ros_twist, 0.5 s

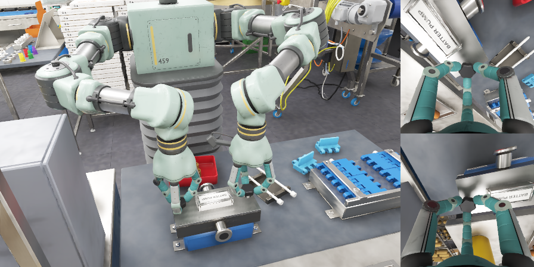R 581 -83 121, 0 -1 -100, 66 75 -1, 26, tips 0 -20 146, 19 10 146, -19 11 147. L 581 86 122, 1 0 -100, -100 7 -1, 27, tips 0 22 145, 19 -11 146, -18 -10 146. Base. Camera 1060 -120 590, -84 17 -52, 22 97 -4

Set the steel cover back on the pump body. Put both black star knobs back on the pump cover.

right_twist: {linear: {x: 0.000, y: -0.001, z: -0.001}, angular: {x: 0.00, y: 0.00, z: 0.11}}
right_gripper: {position: 0.029}
right_thumb: {thumb_x: 0.000, thumb_y: -0.039, thumb_z: 0.017}
right_index: {index_x: 0.047, index_y: 0.026, index_z: 0.024}
right_middle: {middle_x: -0.047, middle_y: 0.029, middle_z: 0.026}
left_twist: {linear: {x: 0.000, y: 0.000, z: -0.001}, angular: {x: 0.00, y: 0.00, z: 0.12}}
left_gripper: {position: 0.031}
left_thumb: {thumb_x: 0.000, thumb_y: 0.038, thumb_z: 0.016}
left_index: {index_x: 0.042, index_y: -0.028, index_z: 0.023}
left_middle: {middle_x: -0.043, middle_y: -0.026, middle_z: 0.023}
cmd_vel: {linear: {x: 0.000, y: 0.000}, angular: {z: 0.000}}
